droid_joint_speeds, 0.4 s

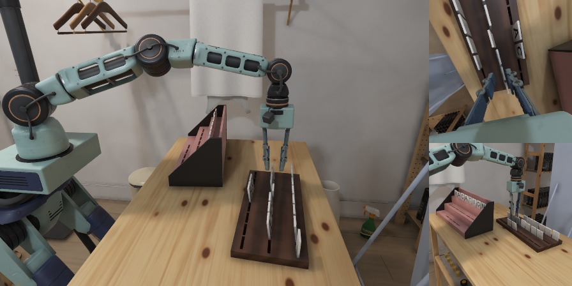R joints -24 68 -37 41 32 77 95, 706 128 95, 2 -4 -100, -100 7 -2, 31. Torso joints 334. Base. Camera 647 -647 482, -15 91 -38, 99 15 -3

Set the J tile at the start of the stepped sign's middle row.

[-0.01, 0.04, 0.01, 0.03, 0.01, -0.06, 0.00, 0.78, 0.000, 0.000, 0.000, 0.000]
